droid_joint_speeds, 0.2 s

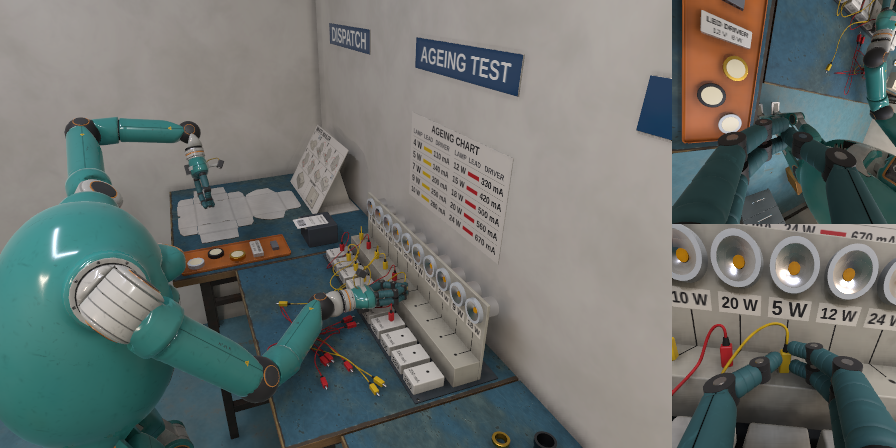R joints 48 14 -33 70 -59 -49 170, 715 -144 81, 98 -19 -1, -19 -97 16, 5, tips 0 -10 143, 12 12 146, -12 12 146. L joints 70 113 -62 104 -40 78 -87, 360 395 230, -2 -51 -86, -3 -86 51, 0, tips 0 5 144, 12 -3 146, -12 -3 146. Torso joints 460. Base. Camera 36 -984 824, 44 78 -45, 86 -51 -3

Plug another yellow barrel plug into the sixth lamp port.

[0.00, 0.00, 0.00, 0.00, 0.00, 0.00, 0.00, 1.00, 0.000, 0.000, 0.000, 0.000, 0.000, 0.000, 0.000, 0.000, 0.000, 0.00, 0.00, 0.00, 0.00, 0.00, 0.00, 0.00, 1.00, 0.000, 0.000, 0.000, 0.000, 0.000, 0.000, 0.000, 0.000, 0.000, 0.000, 0.000, 0.000, 0.00]
